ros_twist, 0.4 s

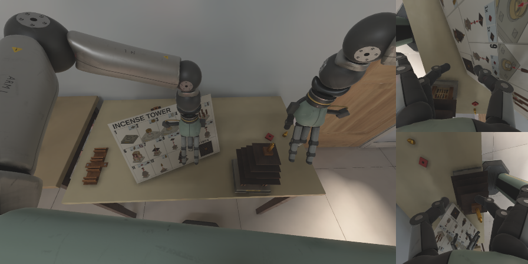R 455 -271 294, -4 1 -100, -100 -1 4, 50, tips 0 -35 145, 23 102 129, 0 33 146, -23 97 134. L 474 66 174, 0 0 -100, 100 8 0, 46, tips 0 33 145, 23 -101 131, 0 -31 147, -23 -100 131. Base. Camera 126 5 740, 57 5 -82, 9 -100 0

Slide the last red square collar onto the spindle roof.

right_twist: {linear: {x: 0.187, y: -0.134, z: -0.131}, angular: {x: 0.00, y: -0.01, z: -0.31}}
right_gripper: {position: 0.051}
right_thumb: {thumb_x: 0.000, thumb_y: 0.000, thumb_z: 0.000}
right_index: {index_x: 0.000, index_y: 0.000, index_z: 0.000}
right_middle: {middle_x: 0.000, middle_y: 0.000, middle_z: 0.000}
right_ring: {ring_x: 0.000, ring_y: 0.003, ring_z: -0.003}
left_twist: {linear: {x: 0.001, y: -0.001, z: -0.001}, angular: {x: 0.00, y: 0.00, z: 0.00}}
left_gripper: {position: 0.046}
left_thumb: {thumb_x: 0.000, thumb_y: 0.000, thumb_z: 0.000}
left_index: {index_x: 0.000, index_y: 0.000, index_z: 0.000}
left_middle: {middle_x: 0.000, middle_y: 0.000, middle_z: 0.000}
left_ring: {ring_x: 0.000, ring_y: 0.000, ring_z: 0.000}
cmd_vel: {linear: {x: 0.000, y: 0.000}, angular: {z: 0.000}}
